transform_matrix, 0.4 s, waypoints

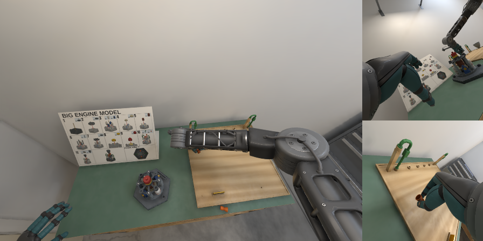R 545 -137 70, -12 -7 -99, 48 -88 1, 2, tips 15 34 124, 16 57 125, 6 44 66, -10 41 59. L 299 376 150, 64 -42 -64, -55 34 -76, 96, tips 15 12 123, 21 -106 124, 4 -106 125, -13 -107 122. Base. Camera 235 -9 721, 62 -8 -78, -12 -99 0
right matrix: 0.870 0.479 -0.122 0.545 0.473 -0.878 -0.073 -0.137 -0.142 0.005 -0.990 0.070; gripper: 0.002; thumb: 0.015 0.034 0.124; index: 0.016 0.057 0.125; middle: 0.006 0.044 0.066; ring: -0.010 0.041 0.059
left matrix: -0.544 -0.547 0.636 0.299 -0.839 0.342 -0.424 0.376 0.014 -0.765 -0.644 0.150; gripper: 0.096; thumb: 0.015 0.012 0.123; index: 0.021 -0.106 0.124; middle: 0.004 -0.106 0.125; ring: -0.013 -0.107 0.122
base: 0.000 0.000 0.000

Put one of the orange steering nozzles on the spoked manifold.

right matrix: 0.753 0.654 0.074 0.524 0.651 -0.756 0.066 -0.097 0.099 -0.002 -0.995 0.090; gripper: 0.000; thumb: 0.016 0.045 0.121; index: 0.017 0.048 0.123; middle: 0.006 0.044 0.063; ring: -0.010 0.043 0.056
left matrix: -0.544 -0.547 0.637 0.299 -0.839 0.342 -0.423 0.376 0.014 -0.765 -0.644 0.150
